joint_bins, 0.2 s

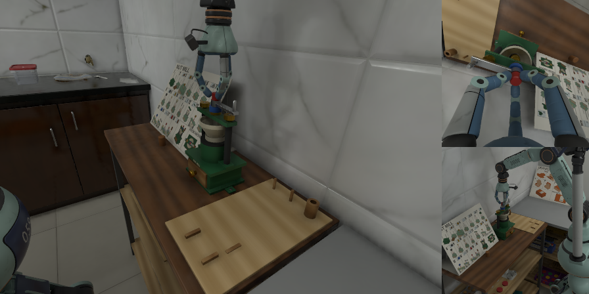R joints 0 21 89 0 61 -80, 511 -2 259, 0 0 -100, 17 99 0, 19, tips 0 -16 147, 15 9 148, -16 9 147. Torso joints 271. Base. Camera 196 -485 394, 51 73 -45, 83 -55 4

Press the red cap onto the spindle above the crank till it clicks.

128 128 128 128 128 128 8 128 129 127 127 128 126 129 127 126 128 128 128 128
